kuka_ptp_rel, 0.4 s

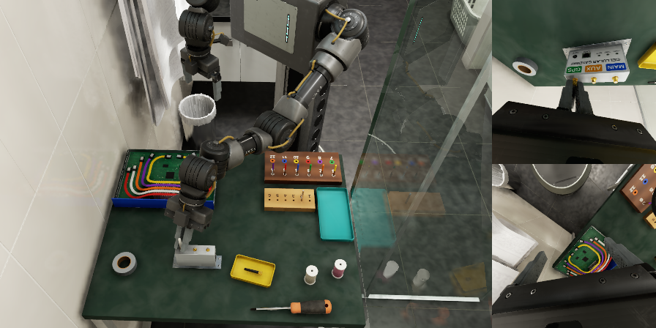R joints 142 -8 -129 101 -34 43 -158, 456 12 235, 0 0 -100, 0 100 0, 110. L joints 60 0 -9 52 21 -80 -1, 819 278 90, 53 13 -84, -24 97 0, 8. Torso joints 655. Camera 1111 763 1077, -47 -42 -77, -66 75 0

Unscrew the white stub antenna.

R: PTP_REL {A1 -0.07, A2 -0.05, A3 -0.06, A4 -0.14, A5 0.01, A6 0.06, A7 -0.09}
L: PTP_REL {A1 8.27, A2 -2.98, A3 -11.47, A4 -18.41, A5 11.66, A6 2.51, A7 17.52}
L: GRIP(0.1)
